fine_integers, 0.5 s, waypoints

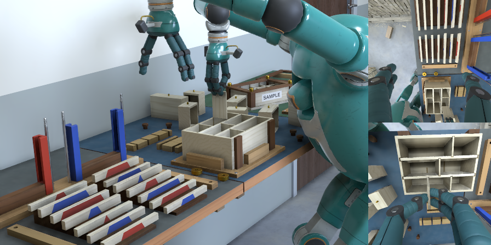R 382 -83 194, 2 4 -100, 71 71 4, 0, tips 0 -10 144, 12 6 146, -12 6 146. L 583 247 328, -1 0 -100, 63 -77 -1, 126, tips 0 75 145, 12 -74 147, -12 -74 147. Base. Camera 753 1672 598, -14 -95 -27, -99 16 -5
38243,-8324,19440,11970,28989,651,0,0,-999,14442,1152,643,14589,-1151,615,14610,58349,24710,32780,-29530,-10538,62,12610,0,7514,14545,1151,-7403,14656,-1151,-7403,14656,0,0,0

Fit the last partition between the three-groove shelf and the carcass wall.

38250,-8346,18522,11967,28983,660,0,0,899,13384,1152,-788,13874,-1151,-801,13893,58343,24713,32781,-29530,-10539,62,12610,0,7514,14544,1152,-7403,14656,-1151,-7403,14656,-7,10,-3
